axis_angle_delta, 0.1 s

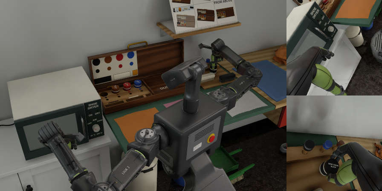R 423 -664 65, 0 -1 -100, 54 -84 1, 37, tips 15 20 125, 24 72 125, 6 72 125, -9 41 58, -21 40 53. L 235 472 123, -6 6 -100, -70 71 9, 96, tips 15 12 123, 21 -106 124, 4 -106 125, -13 -107 122, -28 -104 102. Base. Camera -673 814 1056, 64 -52 -57, -63 -78 0

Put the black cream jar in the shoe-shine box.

right position: -0.2 0.1 2.2; rotation: -0.84 -0.52 0.14 3.5; gripper: 2.2; thumb: 0.1 1.7 -0.3; index: -0.1 -0.9 -0.2; middle: 0.0 -0.8 -0.2; ring: -0.1 0.1 -0.1; little: 0.0 0.1 -0.2
left position: 0.0 0.0 0.0; rotation: -1.00 -0.08 0.00 0.1
base: 0.0 0.0 0.0
